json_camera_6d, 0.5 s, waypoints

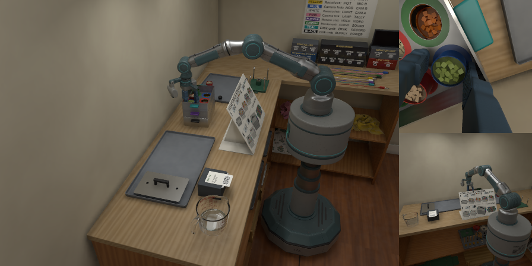R -72 -167 1945, 3 82 58, -84 33 -43, 57. Base. Camera 1116, -3 -82 -58
{"arm": {"position": [-0.072, -0.167, 1.945], "rotation": [0.541, 0.472, -0.696, -0.840, 0.334, -0.426], "gripper": 0.057}, "base": [0.000, 0.000, 0.000]}

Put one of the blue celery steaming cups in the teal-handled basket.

{"arm": {"position": [-0.073, -0.171, 1.941], "rotation": [0.541, 0.472, -0.696, -0.840, 0.336, -0.426], "gripper": 0.055}, "base": [0.000, 0.000, 0.000]}
